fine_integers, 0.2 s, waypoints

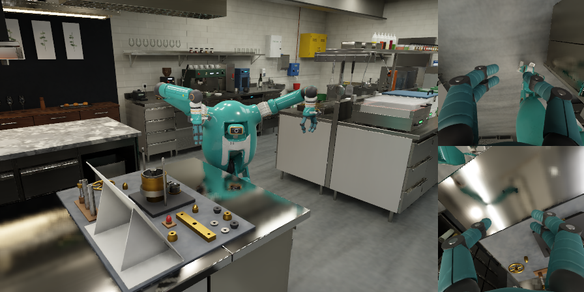R 399 -324 220, 1 0 -100, 100 1 1, 67, tips 0 -43 145, 12 42 146, -12 41 147. L 360 384 220, 0 0 -100, 27 -96 0, 40, tips 0 29 145, 12 -28 146, -12 -28 146. Base. Camera 1900 -603 658, -92 25 -30, 26 97 0
39943,-32352,22021,22024,22283,86,6712,0,-4269,14516,1151,4175,14647,-1152,4131,14651,35960,38369,21953,-31092,-4245,42,4001,0,2894,14512,1152,-2830,14633,-1151,-2805,14645,0,0,0

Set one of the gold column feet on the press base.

40354,-32228,21872,22036,22300,28,6749,0,-4255,14518,1152,4167,14650,-1152,4165,14653,36362,38493,21762,-31098,-4248,107,4020,0,2903,14509,1151,-2840,14627,-1152,-2814,14639,2371,660,2
